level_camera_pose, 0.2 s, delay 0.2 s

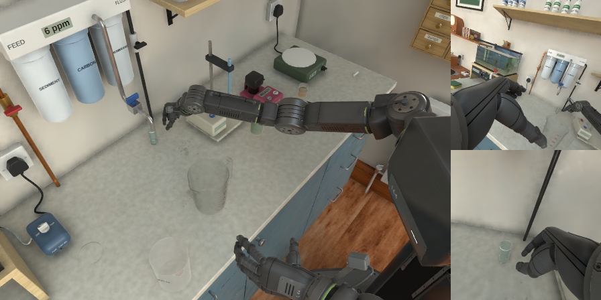R -207 836 855, -37 91 -19, -47 0 88, 6, tips 12 26 104, 13 52 105, 5 37 63, -8 34 56, -18 33 50. L 75 565 279, -14 45 88, 98 16 7, 81, tips 13 10 103, 18 -89 104, 3 -89 105, -11 -90 102, -24 -88 86. Camera 923, 0 75 66, 100 0 0
R448709464463591481453500588006t500500500i500500500m500500500r500500500l500500500 L519641320486545588598516507081t500500500i500500500m500500500r500500500l500500500

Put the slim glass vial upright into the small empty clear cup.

R447709463462591483451496587006l500500499
